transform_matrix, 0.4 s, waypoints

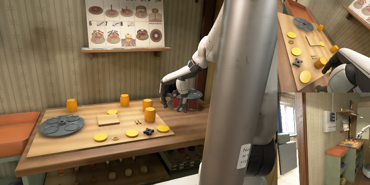R 476 -52 118, 1 -1 -100, 82 57 0, 26, tips 21 33 177, 22 99 178, 9 62 106, -14 57 94, -30 55 85. Base. Camera -219 321 443, 90 -28 -32, -30 -96 1
matrix: -0.574 0.819 0.013 0.476 0.819 0.574 -0.013 -0.052 -0.018 0.003 -1.000 0.118; gripper: 0.026; thumb: 0.021 0.033 0.177; index: 0.022 0.099 0.178; middle: 0.009 0.062 0.106; ring: -0.014 0.057 0.094; little: -0.030 0.055 0.085
base: 0.000 0.000 0.000

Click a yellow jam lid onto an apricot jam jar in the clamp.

matrix: -0.683 0.730 0.001 0.465 0.730 0.683 -0.005 -0.012 -0.004 -0.003 -1.000 0.080; gripper: 0.011; thumb: 0.022 0.048 0.174; index: 0.023 0.084 0.175; middle: 0.009 0.062 0.103; ring: -0.014 0.058 0.092; little: -0.030 0.056 0.082
